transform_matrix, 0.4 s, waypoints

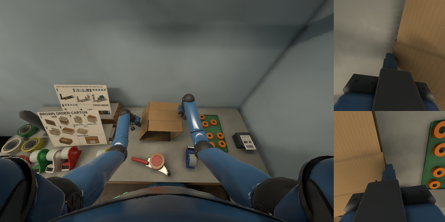R 629 -124 170, 15 5 -99, 6 -100 -5, 0. L 609 242 53, 15 -26 -95, 5 -96 27, 0. Base. Head 0 52. Camera 103 1 904, 62 0 -79, 0 -100 0
right matrix: 0.988 0.056 0.145 0.629 0.048 -0.997 0.053 -0.124 0.148 -0.046 -0.988 0.170; gripper: 0.000
left matrix: 0.987 0.046 0.154 0.609 0.085 -0.962 -0.258 0.242 0.136 0.268 -0.954 0.053; gripper: 0.000
base: 0.000 0.000 0.000
head: 0.000 0.909

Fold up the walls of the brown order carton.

right matrix: 0.988 0.055 0.143 0.629 0.046 -0.997 0.065 -0.134 0.146 -0.057 -0.988 0.162
left matrix: 0.987 0.043 0.155 0.610 0.084 -0.960 -0.267 0.253 0.137 0.277 -0.951 0.019
